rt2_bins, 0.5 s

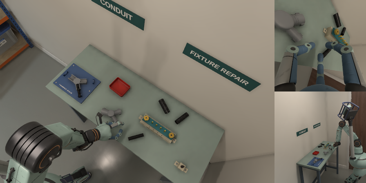R 450 156 76, 80 2 -59, 32 -86 40, 33, tips 0 -24 146, 21 12 147, -21 13 146. Base. Camera 373 -82 1079, 24 34 -91, 87 -49 5

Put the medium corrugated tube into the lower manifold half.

0 120 79 127 127 127 80 196 128 128 128 128 128 128 128 128 128 128 128 128
